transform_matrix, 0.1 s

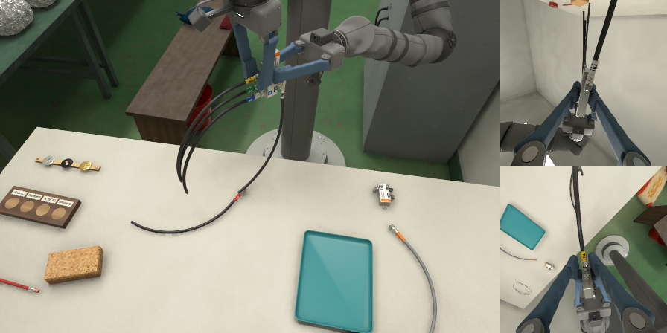R 667 -78 314, -4 4 -100, -65 -76 0, 21. L 635 -52 306, 75 -65 13, 66 75 4, 16. Camera 1228 13 753, -61 -13 -78, -16 99 -4
right matrix: 0.755 -0.654 -0.045 0.667 -0.653 -0.756 0.043 -0.078 -0.062 -0.003 -0.998 0.314; gripper: 0.021
left matrix: 0.119 0.656 0.746 0.635 -0.056 0.754 -0.654 -0.052 -0.991 0.036 0.126 0.306; gripper: 0.016

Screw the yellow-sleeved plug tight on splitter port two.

right matrix: 0.755 -0.654 -0.046 0.667 -0.652 -0.757 0.042 -0.078 -0.062 -0.002 -0.998 0.314
left matrix: -0.343 0.565 0.751 0.634 -0.556 0.522 -0.647 -0.053 -0.757 -0.639 0.135 0.306; gripper: 0.000
